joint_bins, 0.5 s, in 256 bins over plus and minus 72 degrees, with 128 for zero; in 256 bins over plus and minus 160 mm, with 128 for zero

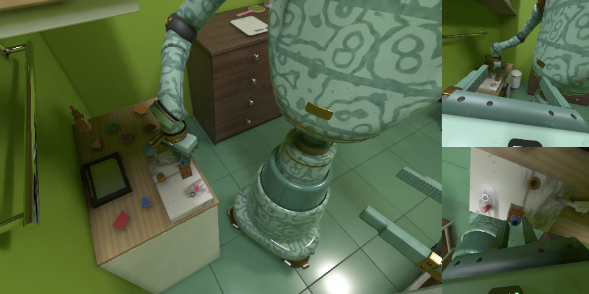R joints 12 46 -41 104 71 -97 62, 329 -295 111, -1 0 -100, 11 -99 -1, 27. L joints 19 55 -34 105 -65 88 -126, 317 158 381, -27 -96 -7, -95 28 -12, 110. Torso joints 431. Base. Camera 584 51 676, -51 -38 -77, -59 80 -1

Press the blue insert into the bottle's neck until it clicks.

128 127 128 126 127 130 126 63 128 128 128 128 128 128 128 255 128 128 128 128
